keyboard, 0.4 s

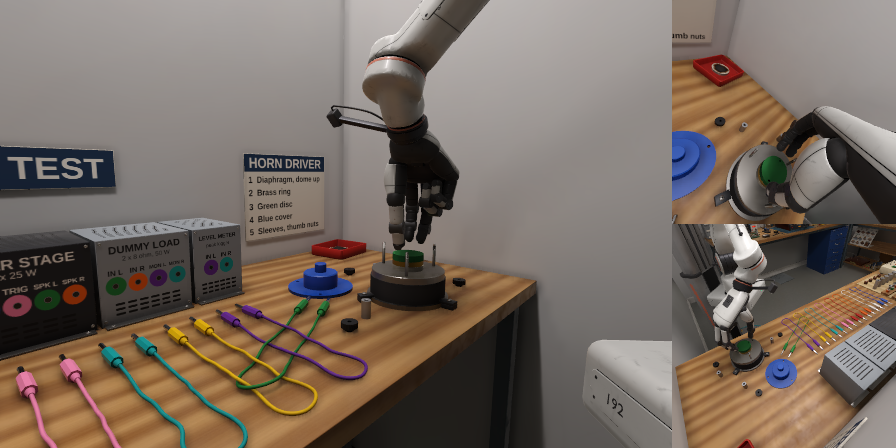R 135 118 687, -2 100 0, 54 1 84, 58, tips 21 27 177, 34 106 178, 9 107 178, -15 60 80, -31 59 72. Base. Camera 1038, 0 14 99, 100 0 0

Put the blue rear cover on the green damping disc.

> a62 r21 w24 q5 z18 thumb 0 -7 0 index 0 7 0 middle 0 6 0 ring 0 -3 11 little 0 -2 8
